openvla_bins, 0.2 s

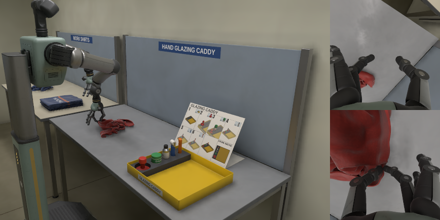R -498 81 2079, -1 95 30, -88 14 -46, 0, tips 0 -14 144, 23 78 145, 0 3 146, -23 78 145. L -598 -150 2360, 12 91 40, 51 -40 76, 50, tips 0 35 145, 23 -101 131, 0 -33 147, -23 -101 131. Base. Camera 772, 1 -95 -30

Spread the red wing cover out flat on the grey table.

128 127 127 128 128 128 0 128 128 128 128 128 128 128 128 128 128 128 128 128 128 128 128 128 128 101 128 128 128 128 128 128 128 128 128 128 128 128 128 128 128
